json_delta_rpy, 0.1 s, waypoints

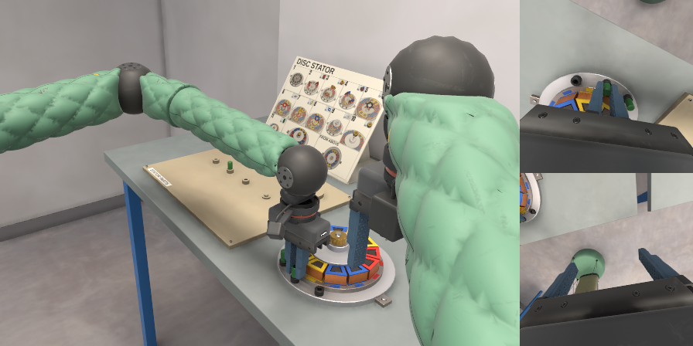R 586 -430 1124, 0 0 -100, 0 -100 0, 110. L 711 -120 891, 0 0 -100, -18 98 0, 13. Camera 245 -657 1437, 52 73 -44, 82 -57 2

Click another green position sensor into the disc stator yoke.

{"right": {"position": {"x": 0.8, "y": -0.9, "z": -0.5}, "rotation": {"roll": -0.1, "pitch": 0.0, "yaw": 0.0}}, "left": {"position": {"x": -0.6, "y": -0.5, "z": -10.2}, "rotation": {"roll": -0.1, "pitch": 0.3, "yaw": -0.3}, "grip": 0.00}}
